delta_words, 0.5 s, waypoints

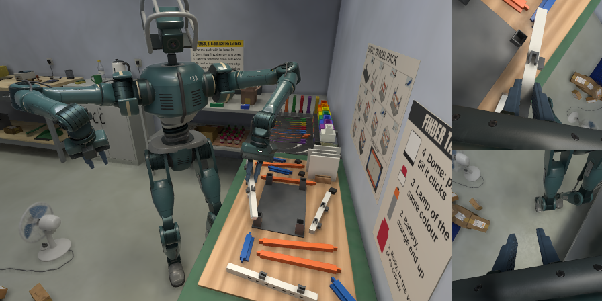R -434 400 737, -9 90 43, 91 -11 41, 33. L 79 495 766, -22 94 -25, -96 -25 -10, 18. Base. Camera 645, -1 45 89, 100 3 0

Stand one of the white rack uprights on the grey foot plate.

R left 62 down 99 near 25 tipaway 3 cw 13 tipleft 4 L right 54 up 53 away 74 tipaway 22 ccw 17 tipleft 12 close 18 B500500500
